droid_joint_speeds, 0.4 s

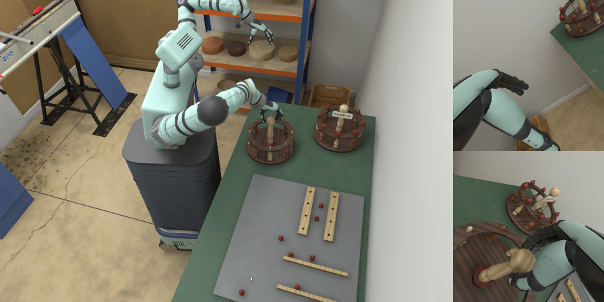R joints 141 56 -112 124 98 -62 105, 456 -54 1048, 0 -2 -100, 98 22 -1, 38, tips 13 14 105, 20 65 106, 6 65 106. L joints 62 127 -30 123 131 -74 52, 401 369 1147, 0 0 -100, -100 0 0, 81, tips 13 10 103, 18 -89 104, 3 -90 105. Torso joints 206. Base. Camera 452 -1070 2014, -12 65 -75, 99 10 -8

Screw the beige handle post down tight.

[-0.82, 0.41, 0.68, -0.34, 1.03, 0.53, -3.46, 0.52, 0.000, 0.000, 0.000, 0.000, 0.000, 0.000, 0.000, 0.000, 0.000, 0.00, 0.00, 0.00, 0.00, 0.00, 0.00, 0.00, 0.00, 0.000, 0.000, 0.000, 0.000, 0.000, 0.000, 0.000, 0.000, 0.000, 0.000, 0.000, 0.000, 0.000]
